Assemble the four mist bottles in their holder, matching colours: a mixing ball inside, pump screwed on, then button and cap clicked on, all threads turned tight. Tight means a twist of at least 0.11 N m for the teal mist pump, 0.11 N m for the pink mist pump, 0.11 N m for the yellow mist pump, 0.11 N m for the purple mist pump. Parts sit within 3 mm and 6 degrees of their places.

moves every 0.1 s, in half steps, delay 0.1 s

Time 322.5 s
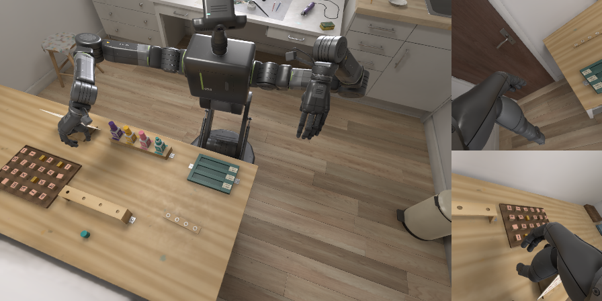C557 R363684377500600500412500453031t515524625i524570625m506570626r490540566l479539560e362641465 L567640374500600500520500598096t515512623i521394624m504394625r487393622l472396602e626642425

B501455554
B500466541
B499478527
B500491512
hold
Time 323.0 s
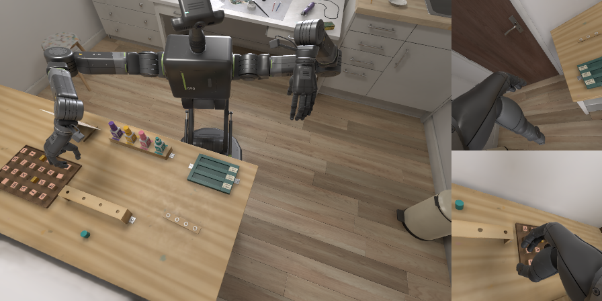C557 R361684358500600501422501438031t515524625i524570625m506570626r490540566l479539560e345641443 L562640391500600500502500600096t515512623i521394624m504394625r487393622l472396602e612643453

hold
hold
hold
hold
hold
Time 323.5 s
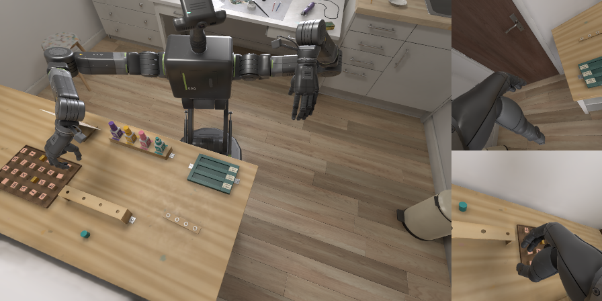C557 R363684357500600500422500437031t515524625i524570625m506570626r490540566l479539560e345641443 L564640391500600500502500600096t515512623i521394624m504394625r487393622l472396602e612642453

hold
hold
R505490485500494500500t500495500i499505500m500504500
R510484464500486500500t500494500i499506500m500505500
R518496431500476500500
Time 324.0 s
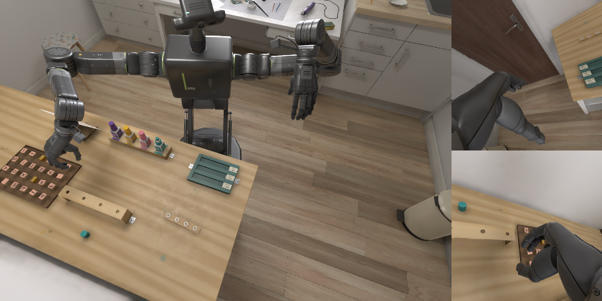C557 R363683356500600500423500436033t515523625i524571625m506571626r490540566l479539560e345641442 L563640392500600500502500600096t515512623i521394624m504394625r487393622l472396602e612642453

R525518406500466500500i500502500
R530536391500460500500e535492429
R531540387497460500500e541494427
R531542384497458500500
R530544385497458500500
